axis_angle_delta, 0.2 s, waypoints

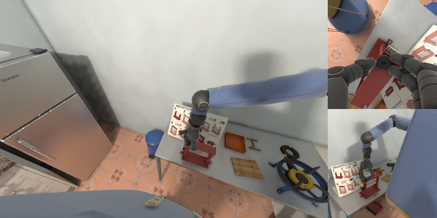R 528 13 214, 0 0 -100, 86 52 0, 28, tips 0 -26 176, 15 25 177, -15 24 177. Camera 133 27 879, 66 28 -70, 38 -92 0

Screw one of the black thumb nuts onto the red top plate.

position: 0.0 0.0 0.0; rotation: -0.72 0.12 0.69 0.2; gripper: 3.6; thumb: 0.0 -0.5 0.1; index: 0.0 0.4 0.1; middle: 0.0 0.3 0.1
